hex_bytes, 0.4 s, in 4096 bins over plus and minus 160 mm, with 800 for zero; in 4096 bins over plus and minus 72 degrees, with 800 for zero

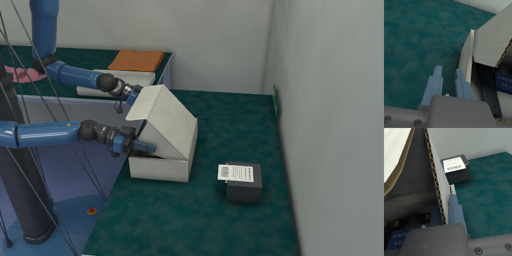R -132 668 911, 97 19 -15, -15 2 -99, 6. L -146 688 1224, 88 47 -4, -2 -4 -100, 20. Base. Camera 802, 0 55 84, 100 0 0

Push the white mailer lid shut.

800800800800800800F2D90A71FA6E73C641899CAA800800800
